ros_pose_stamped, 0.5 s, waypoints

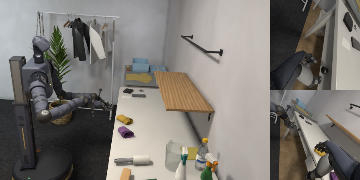R 505 -226 216, 23 18 -96, 75 59 30, 90, tips 15 -5 124, 21 99 125, 3 99 125, -12 99 122, -28 98 106. L 666 226 52, 89 -36 -29, -7 -72 69, 46, tips 15 -16 124, 21 -77 126, 4 -77 126, -13 -78 122, -27 -80 110. Base. Camera 442 -1902 1042, 19 92 -35, 98 -18 6
right_pose: {position: {x: 0.5054, y: -0.2260, z: 0.2162}, orientation: {x: 0.431, y: 0.890, z: 0.134, w: 0.065}}
right_gripper: {position: 0.0895}
right_thumb: {thumb_x: 0.0153, thumb_y: -0.0054, thumb_z: 0.1242}
right_index: {index_x: 0.0214, index_y: 0.0993, index_z: 0.1251}
right_middle: {middle_x: 0.0035, middle_y: 0.0990, middle_z: 0.1250}
right_ring: {ring_x: -0.0123, ring_y: 0.0991, ring_z: 0.1220}
right_little: {little_x: -0.0276, little_y: 0.0982, little_z: 0.1055}
left_pose: {position: {x: 0.6660, y: 0.2263, z: 0.0516}, orientation: {x: 0.786, y: 0.166, z: 0.494, w: 0.333}}
left_gripper: {position: 0.0458}
left_thumb: {thumb_x: 0.0147, thumb_y: -0.0161, thumb_z: 0.1241}
left_index: {index_x: 0.0215, index_y: -0.0766, index_z: 0.1256}
left_middle: {middle_x: 0.0038, middle_y: -0.0771, middle_z: 0.1256}
left_ring: {ring_x: -0.0130, ring_y: -0.0781, ring_z: 0.1220}
left_little: {little_x: -0.0272, little_y: -0.0795, little_z: 0.1095}
base: {forward: 0.0000, left: 0.0000, turn_left: 0.000}

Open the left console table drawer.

right_pose: {position: {x: 0.5050, y: -0.2259, z: 0.2161}, orientation: {x: 0.431, y: 0.890, z: 0.134, w: 0.065}}
right_thumb: {thumb_x: 0.0150, thumb_y: -0.0047, thumb_z: 0.1242}
right_index: {index_x: 0.0214, index_y: 0.0987, index_z: 0.1251}
right_middle: {middle_x: 0.0035, middle_y: 0.0992, middle_z: 0.1250}
right_ring: {ring_x: -0.0122, ring_y: 0.0987, ring_z: 0.1220}
right_little: {little_x: -0.0280, little_y: 0.0984, little_z: 0.1058}
left_pose: {position: {x: 0.7283, y: 0.2094, z: 0.0314}, orientation: {x: 0.786, y: 0.166, z: 0.494, w: 0.333}}
left_gripper: {position: 0.0467}
left_thumb: {thumb_x: 0.0148, thumb_y: -0.0158, thumb_z: 0.1241}
left_index: {index_x: 0.0215, index_y: -0.0772, index_z: 0.1256}
left_middle: {middle_x: 0.0038, middle_y: -0.0781, middle_z: 0.1256}
left_ring: {ring_x: -0.0130, ring_y: -0.0783, ring_z: 0.1220}
left_little: {little_x: -0.0273, little_y: -0.0797, little_z: 0.1095}
